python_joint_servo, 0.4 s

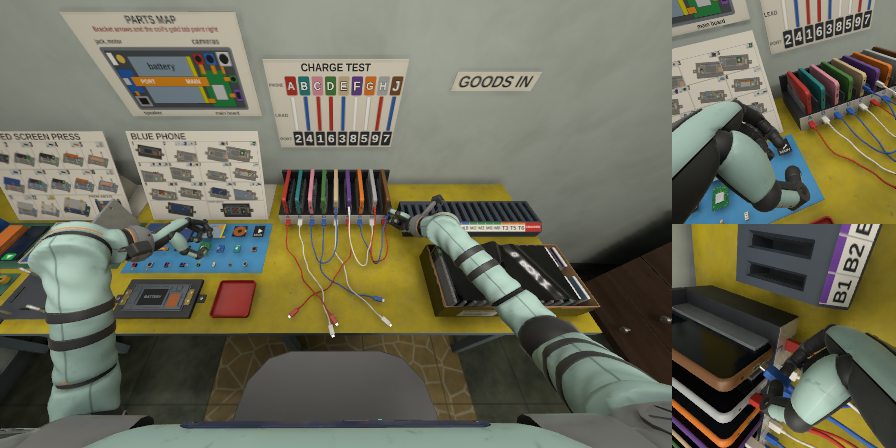R joints 25 32 -26 83 70 -47 149, 575 -162 888, 62 78 -4, 17 -18 -97, 2, tips 18 28 90, 15 48 92, 5 38 51. L joints 2 26 23 130 94 -108 61, 377 285 1013, 3 -57 -82, -100 -4 0, 14, tips 14 -21 91, 14 -58 91, 6 -37 62. Torso joints 319. Base. Head 0 49. Camera 97 0 1442, 62 0 -79, 0 -100 0
right.servo_j([0.440, 0.562, -0.447, 1.451, 1.223, -0.829, 2.607])
right.gripper.move(0.002)
right.move_thumb(0.018, 0.028, 0.090)
right.move_index(0.015, 0.048, 0.092)
right.move_middle(0.005, 0.038, 0.051)
left.servo_j([0.035, 0.451, 0.393, 2.263, 1.634, -1.893, 1.056])
left.gripper.move(0.014)
left.move_thumb(0.014, -0.021, 0.091)
left.move_index(0.014, -0.058, 0.091)
left.move_middle(0.006, -0.037, 0.062)
torso.move(0.319)
base.move(0.000, 0.000, 0.000)
head.move(-0.003, 0.850)

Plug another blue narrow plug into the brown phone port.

right.servo_j([0.439, 0.563, -0.446, 1.453, 1.225, -0.831, 2.608])
right.gripper.move(0.000)
right.move_thumb(0.017, 0.037, 0.087)
right.move_index(0.017, 0.039, 0.087)
right.move_middle(0.005, 0.038, 0.052)
left.servo_j([0.034, 0.451, 0.393, 2.264, 1.634, -1.893, 1.056])
left.gripper.move(0.015)
